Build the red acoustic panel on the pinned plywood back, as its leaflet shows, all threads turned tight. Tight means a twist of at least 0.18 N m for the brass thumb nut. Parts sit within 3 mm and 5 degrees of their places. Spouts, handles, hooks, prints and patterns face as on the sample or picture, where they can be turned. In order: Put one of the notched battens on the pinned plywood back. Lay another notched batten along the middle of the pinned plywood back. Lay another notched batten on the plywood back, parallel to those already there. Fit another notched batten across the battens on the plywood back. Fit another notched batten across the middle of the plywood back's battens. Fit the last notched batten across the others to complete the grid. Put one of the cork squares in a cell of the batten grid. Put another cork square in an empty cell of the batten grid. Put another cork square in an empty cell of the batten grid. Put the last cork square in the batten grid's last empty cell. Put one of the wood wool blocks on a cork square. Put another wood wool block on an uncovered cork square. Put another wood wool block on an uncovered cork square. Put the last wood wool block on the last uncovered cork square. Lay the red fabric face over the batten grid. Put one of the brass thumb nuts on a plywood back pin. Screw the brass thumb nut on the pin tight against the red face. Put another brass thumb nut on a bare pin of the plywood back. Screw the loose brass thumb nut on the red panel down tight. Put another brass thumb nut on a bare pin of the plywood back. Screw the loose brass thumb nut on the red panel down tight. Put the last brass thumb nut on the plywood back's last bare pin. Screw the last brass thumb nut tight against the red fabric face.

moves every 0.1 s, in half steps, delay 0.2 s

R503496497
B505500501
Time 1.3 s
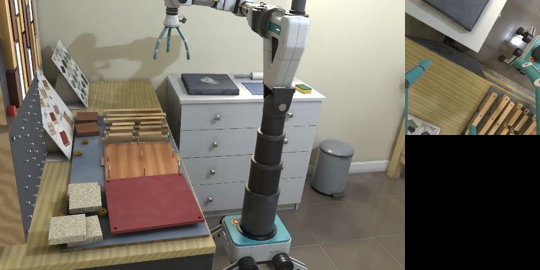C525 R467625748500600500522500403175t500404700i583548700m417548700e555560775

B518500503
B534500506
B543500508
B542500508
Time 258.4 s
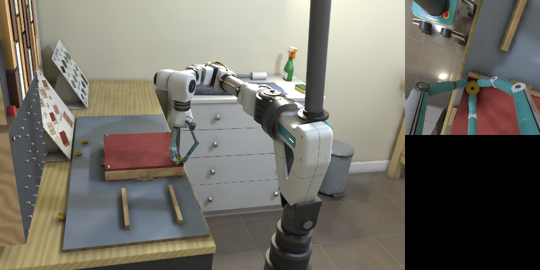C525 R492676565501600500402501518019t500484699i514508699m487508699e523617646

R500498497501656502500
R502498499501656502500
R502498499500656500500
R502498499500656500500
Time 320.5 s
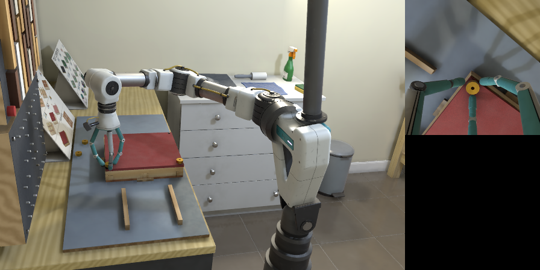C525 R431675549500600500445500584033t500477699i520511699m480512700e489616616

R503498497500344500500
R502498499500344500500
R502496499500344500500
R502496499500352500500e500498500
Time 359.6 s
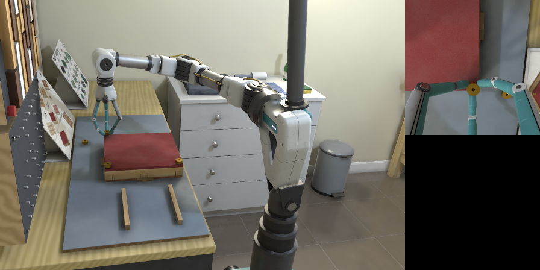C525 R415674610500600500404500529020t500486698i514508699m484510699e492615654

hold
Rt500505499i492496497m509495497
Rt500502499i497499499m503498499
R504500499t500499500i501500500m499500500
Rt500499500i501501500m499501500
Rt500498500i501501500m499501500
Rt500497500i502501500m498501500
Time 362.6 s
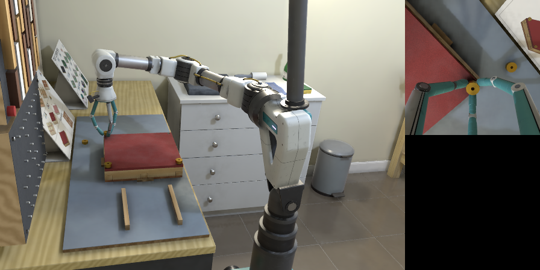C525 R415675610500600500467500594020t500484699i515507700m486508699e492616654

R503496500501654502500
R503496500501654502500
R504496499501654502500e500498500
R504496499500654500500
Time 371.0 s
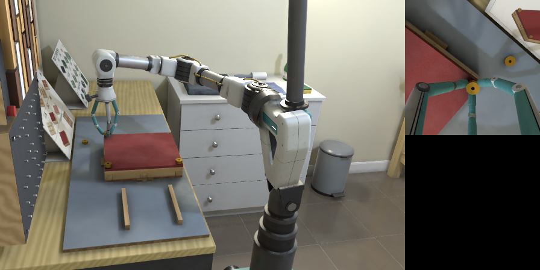C525 R415675610500600500481500598019t500484699i515508699m486507699e492616654

R503498500501646502500
R503498500501646502500
R503496500501646502500
R503496500500646500500
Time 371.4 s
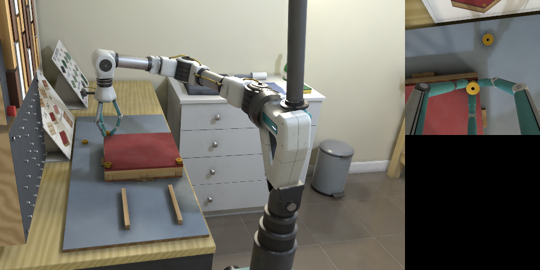C525 R415675610500600500555500584019t500484699i514508699m486507699e492616654

R503496500500646500500
R503498500500646500500m518492493
R503498500500646500500e499498498
R503498500500646500500
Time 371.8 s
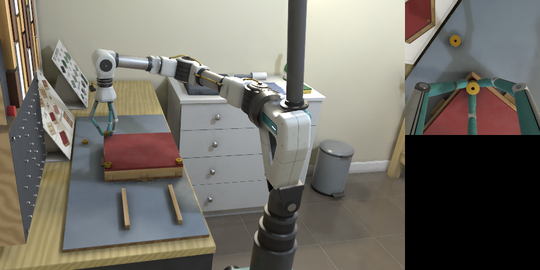C525 R415675610500600500598500522019t500484699i514508699m486507699e492616654

R504496502500646500500
R506496501500646500500
R504498499502646499500
R504498499502646499500
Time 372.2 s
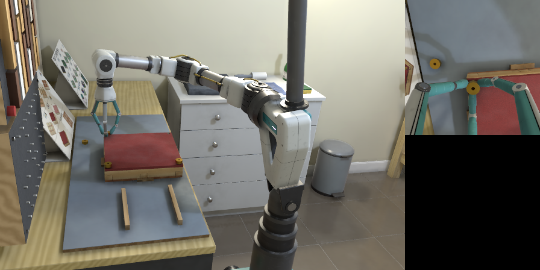C525 R415675611500600499585500448019t500485699i515509699m487508699e492616654

R504498499500646500500
R504498499500646500500
R506498498500646500500e499498498
R505498496500646500500
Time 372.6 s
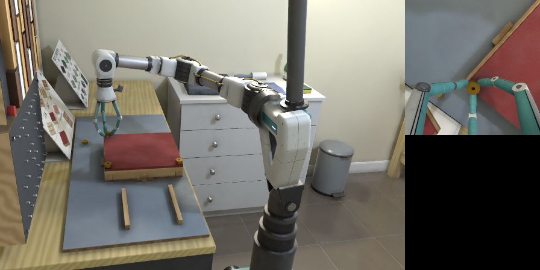C525 R415675611500600500524500403019t500485699i515509699m487508699e492616654

R505496496500646500500
R503498497500638500500t500510497i486492495m513493495
R503498497500602500500t500503499i495497499m505498499
R503498497500560500500t500499500i501500500m499500500
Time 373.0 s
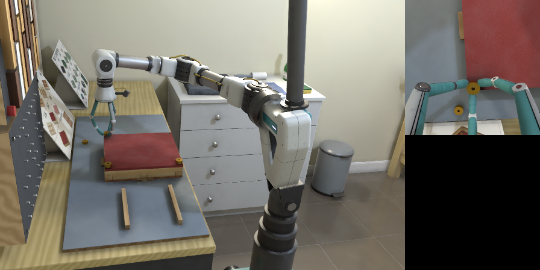C525 R415675611500600500450500414019t500485699i515509699m487508699e492616654

Rt500499500i501501500m499501500
Rt500499500i501501500m498501500
Rt500498500i502502500m498501500
Rt500498500m498501500
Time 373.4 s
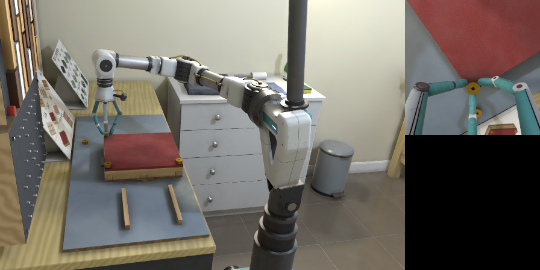C525 R415676611500600500423500436024t500483699i517509699m485509700e492616654

Ri501501500
R503496497500494500500t500497500i501500500m498501500
R503496497500454500500t500497500i501501500m497501500
R502496499500410500500
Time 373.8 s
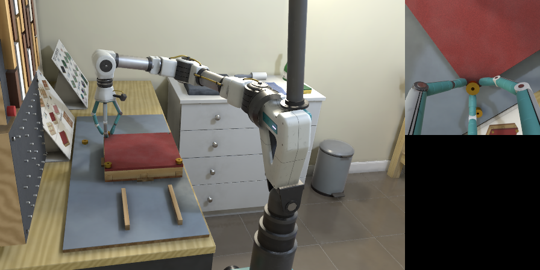C525 R415676611500600500423500436029t500480699i518511699m482510700e492616654

R502496499500374500500t500499500i501501500
R502496499500356500500i501500500
R503496497500348500500e500496500
R503496497500346500500
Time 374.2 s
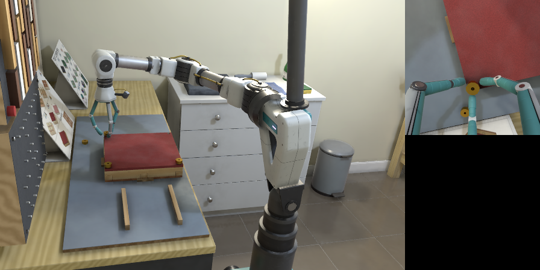C525 R415675611500600500467500406033t500477699i520512700m480511700e492616654

R503496497500344500500
R503496500500344500500
R503496500500344500500
R503496500500344500500
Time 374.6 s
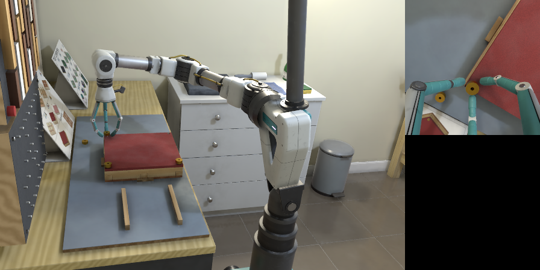C525 R415675611500600500547500412033t500477699i520511700m480511700e492616654

R503498497500344500500
R503498497500344500500e499498498
R503498497500344500500
R503496497500344500500
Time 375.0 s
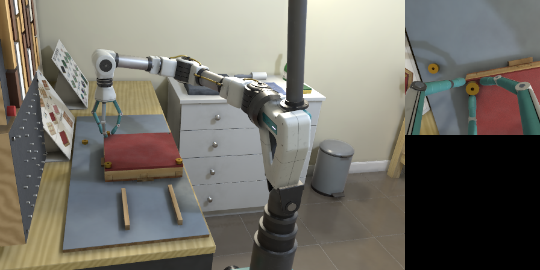C525 R415675611500600500597500474033t500477699i520511700m480511700e492616654

R502496499498344501500
R502496499500344500500
R502498499500344500500
R504498499500344500500
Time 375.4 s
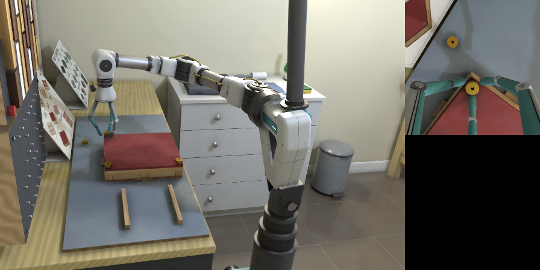C525 R415675611500600500584500554033t500477699i520511700m480511700e492616654

R504498499500344500500e500498500
R504498499500344500500
R502496499500344500500
R502496499500344500500
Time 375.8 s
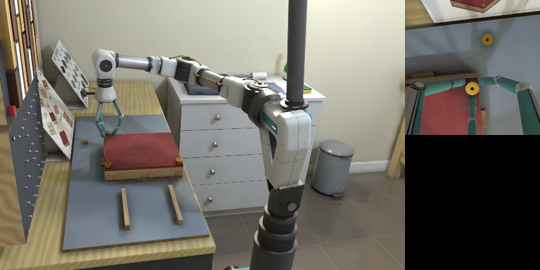C525 R415676611500600500518500598033t500477699i520511700m480511700e492616654

R502496499500344500500
R503496497500344500500
R503496497500344500500
R503498497500344500500e500498500
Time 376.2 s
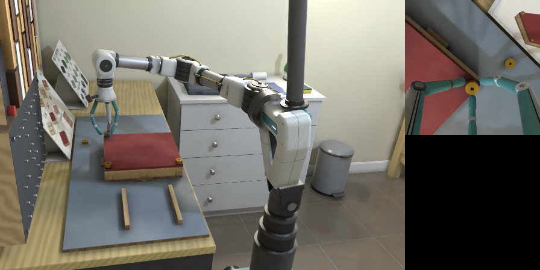C525 R415675611500600500440500580033t500477699i520511700m480511700e492616654

R503498500500344500500
R503498500500352500500
R503496500500390500500
hold
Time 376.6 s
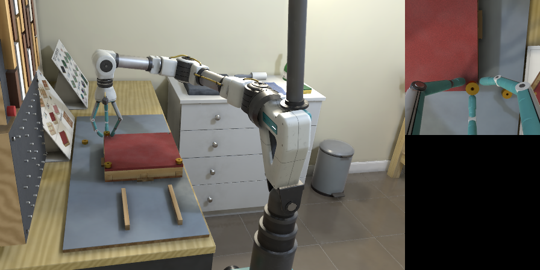C525 R415676611500600500401500510033t500477699i520511700m480511700e492616654

R503496497
R503496497500490500500
hold
hold
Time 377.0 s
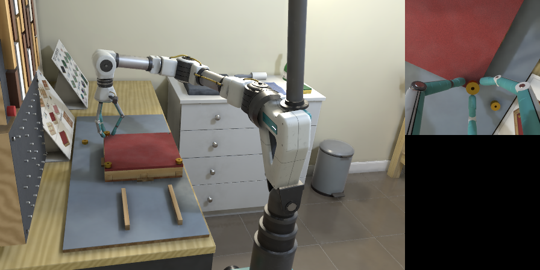C525 R415675611500600500402500482033t500477699i520511700m480511700e492616654

hold
Rt500502500i498499500m503499500
Rt500505500i496497500m505498500
Ri496497500m505498500
Rt500505500i496498500m504497500
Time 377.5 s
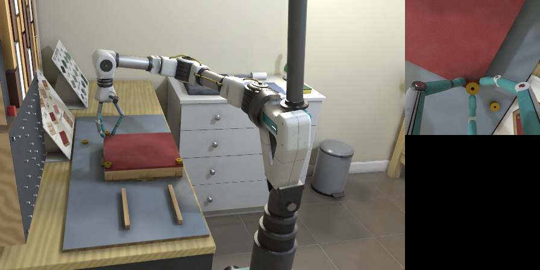C525 R415675611500600500402500482028t500480699i518510700m483510700e492616654

Rt500505500i495498500m505497500
Rt500499500i499500500m500499500
Rt500505498i493496497m507496497
Rt500510496i487492495m514492494
R502498499500508500500t500512496i485491494m516491494
R503496497500546500500t500509497i488493495m513493495
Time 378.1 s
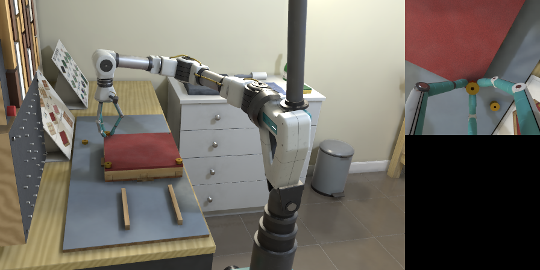C525 R415675611500600500402500482021t500484699i515508699m485508699e492616654

R503496497500590500500i488493496
R503496497500626500500m512493496
R503496497500644500500
R503496497500652500500e499498498
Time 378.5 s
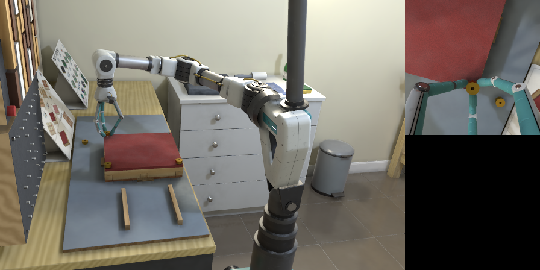C525 R415676611500600500401500517020t500484699i515508699m486509699e492616654

R502496499500654500500
R502496499500656500500
R502496499500656500500
R502496499500656500500
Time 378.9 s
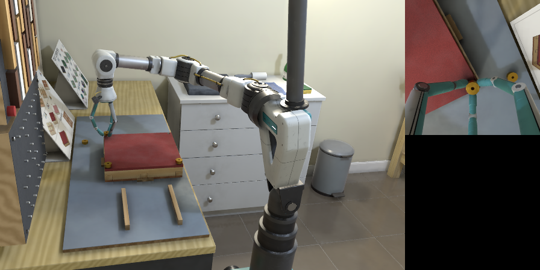C525 R415676611500600500444500583020t500484699i515507699m486509699e492616654

R502496499500656500500t500510497i486494495m512492495
R502498499501656502500t500511496i485493494m514491494e500498500
R502498499501656502500t500512496i483492493m516490493
R502496499500656500500t500513496m517490493
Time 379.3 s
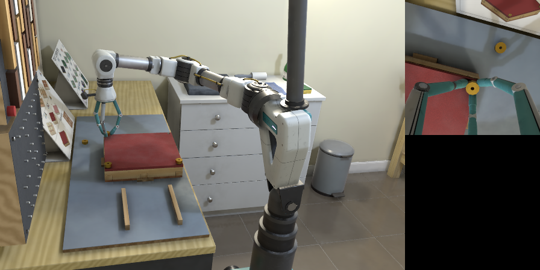C525 R415676611500600499523500597020t500484699i514508699m486508699e492616654

R503496500500656500500
R503496500500656500500i483491493
R503496500500656500500m518490493
R503496500500656500500
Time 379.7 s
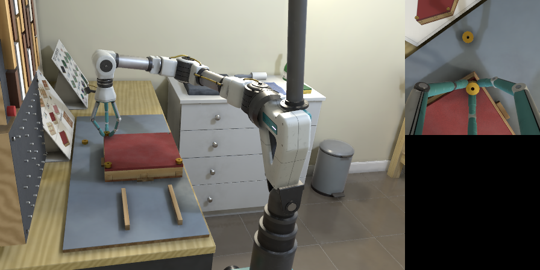C525 R415676610500600500587500549020t500484699i514508699m486508699e492616654

R503496500500658500500e499498498
R503496500500658500500
R503496500500656500500
R504496499500656500500
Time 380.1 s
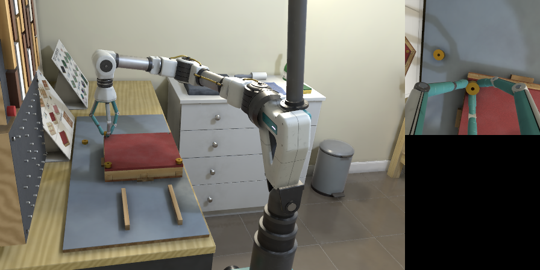C525 R415676610500600500595500469020t500484699i514508699m486508699e492616654

R504496499500656500500
R504496499502656499500
R504496499500656500500t500510497i486491494m515492494
R504498499500656500500t500508498i488492495m514494495e499498498
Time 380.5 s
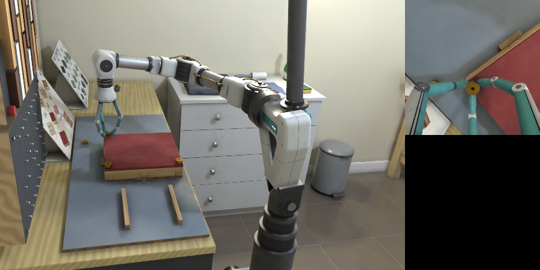C525 R415676611500600500542500409020t500485698i514508699m486508699e492616654

R504496499500656500500t500510497i485491494m515492494
R504496499500656500500t500511497i483491494m517491494
R503498497500648500500t500509497i486493495m513492495
R503496497500610500500t500503499i495498498m504497498
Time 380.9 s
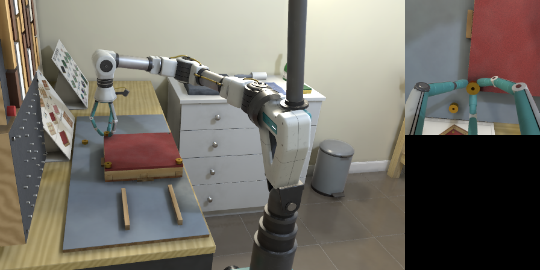C525 R415676611500600500462500408020t500485699i515508699m486509699e492616654

R503496497500566500500t500499500i501500500m499500500
Rt500498500i501500500m499501500
Rt500498500i501501500m498501500
Rt500498500i501501500m498501500
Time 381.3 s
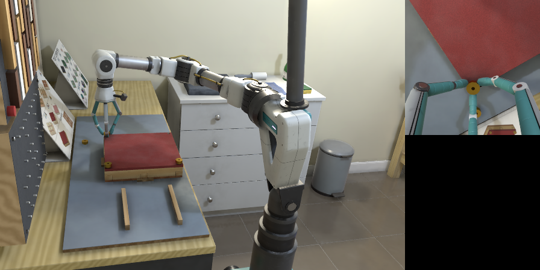C525 R415676611500600500424500435023t500483699i517508699m485510699e492616654

Ri501501500
Ri501501500m498501500
R503498497500492500500t500497500i502502500m497501500
R503498497500454500500
R503498497500410500500t500497500m498500500
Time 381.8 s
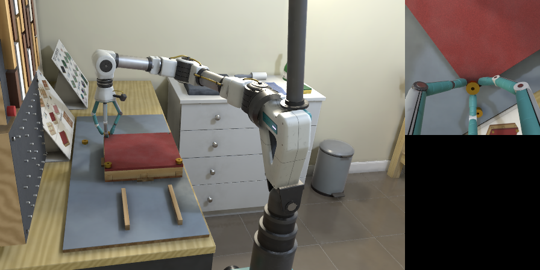C525 R415676611500600500423500436029t500480699i519510699m482511699e492616654

R503496497500374500500t500499501
R502496499500356500500i500501500e499498498
R502496499500348500500
R502496499500346500500
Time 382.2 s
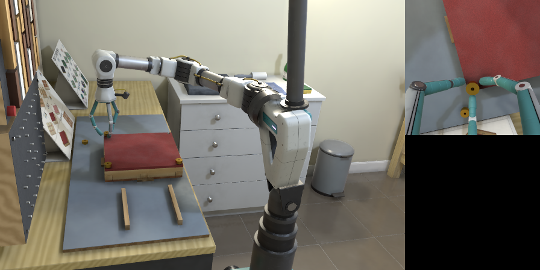C525 R415676611500600500467500406033t500477700i520511699m480511699e492616654

R504496499500344500500
R504496499500344500500
R504496499500344500500
R503498497500344500500
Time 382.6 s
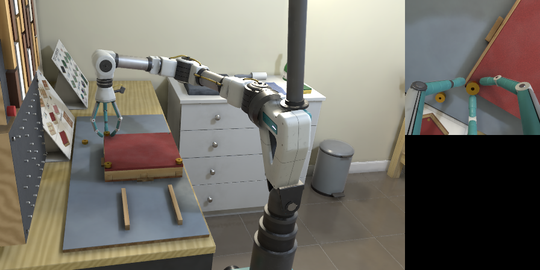C525 R415676611500600500547500412033t500477700i520511699m480511699e492616654

R502498499500344500500e499498498
R502496499500344500500
R502496499498344501500
R503496497500344500500
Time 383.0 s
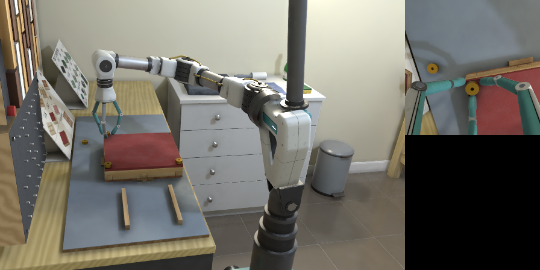C525 R415676611500600500597500474033t500477700i520511699m480511699e492616654

R503496497500344500500
R503496497500344500500
R503498497500344500500e500498500
R503498500500344500500
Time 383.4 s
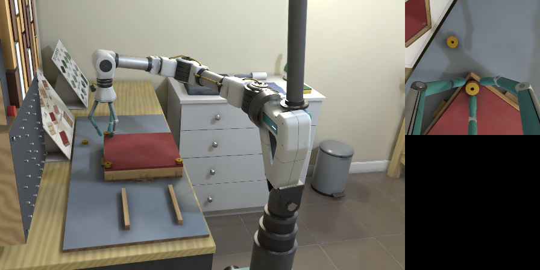C525 R415676611500600500584500554033t500477700i520511699m480511699e492616654

R503498500500344500500
R502496499498344501500
R503496497500344500500
R503496497500344500500
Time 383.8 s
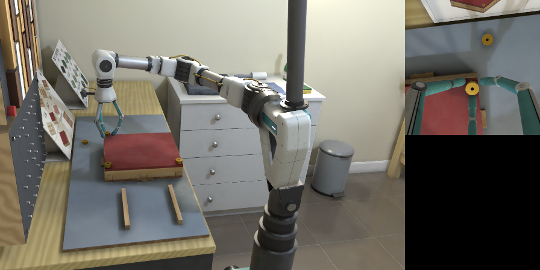C525 R415676611500600500518500598033t500477700i520511699m480511699e492616654

R503496500500344500500
R502496499500344500500e499498498
R503498500500344500500
R503496497500344500500
